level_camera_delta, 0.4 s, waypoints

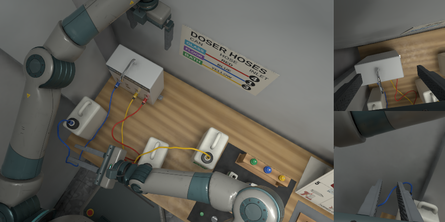R -305 851 59, -91 27 32, 33 0 94, 34. L -52 737 441, 0 100 0, 82 0 -57, 128. Camera 2000, 0 97 24, 100 0 0

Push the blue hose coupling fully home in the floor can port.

R500497498500499501500 L500500500500500500500
